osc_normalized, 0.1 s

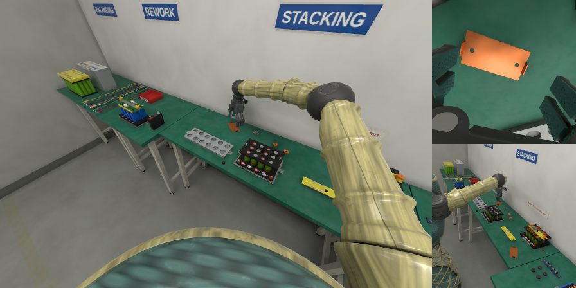R 953 18 67, -1 0 -100, -88 -47 1, 112. Camera 131 14 644, 70 12 -70, 17 -99 0

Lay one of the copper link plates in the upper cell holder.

[0.017, 0.010, -0.045, 0.001, 0.001, -0.013, -1.00]
